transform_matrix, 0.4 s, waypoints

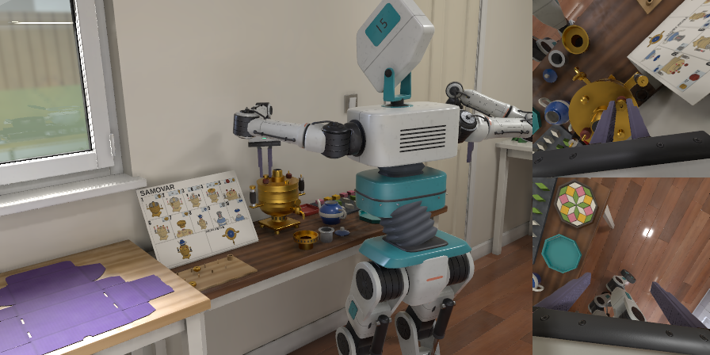R 220 -360 299, 0 0 -100, -85 -53 0, 128. L 534 294 244, 0 0 -100, 33 95 0, 23. Base. Camera -1276 957 730, 91 -33 -25, -35 -93 -4
right matrix: 0.529 -0.848 0.002 0.220 -0.848 -0.529 0.003 -0.360 -0.001 -0.003 -1.000 0.299; gripper: 0.128
left matrix: -0.946 0.325 0.002 0.534 0.325 0.946 -0.002 0.294 -0.002 -0.001 -1.000 0.244; gripper: 0.023
base: 0.000 0.000 0.000

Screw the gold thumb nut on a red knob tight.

right matrix: 0.529 -0.848 0.002 0.220 -0.848 -0.529 0.003 -0.360 -0.001 -0.004 -1.000 0.298
left matrix: -0.386 0.922 0.000 0.534 0.922 0.386 -0.003 0.294 -0.003 -0.002 -1.000 0.244; gripper: 0.000
